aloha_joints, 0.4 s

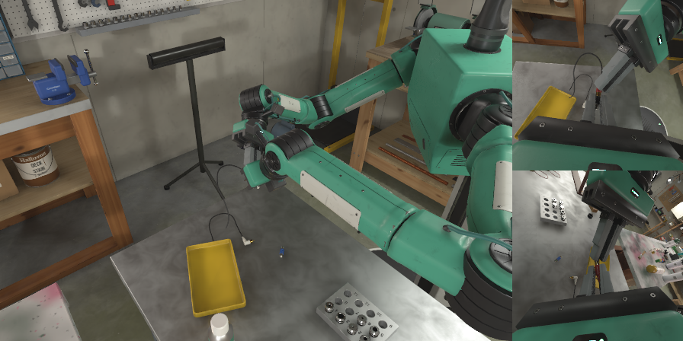R joints 56 -1 -48 85 -105 69 -82, 585 222 206, -4 85 -52, 60 44 67, 9. L joints 97 70 -95 118 -83 51 -7, 570 256 209, 38 -51 -78, -80 -60 1, 9. Torso joints 657. Camera 488 916 750, 10 -79 -61, -99 -11 -1
[1.685, 1.226, -1.659, 2.059, -1.449, 0.890, -0.120, 0.08, 0.974, -0.012, -0.838, 1.478, -1.834, 1.211, -1.434, 0.09, 0.657]

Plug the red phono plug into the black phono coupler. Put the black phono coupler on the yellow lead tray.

[1.680, 1.221, -1.658, 2.058, -1.451, 0.872, -0.119, 0.00, 0.973, -0.009, -0.832, 1.469, -1.813, 1.213, -1.455, 0.00, 0.657]
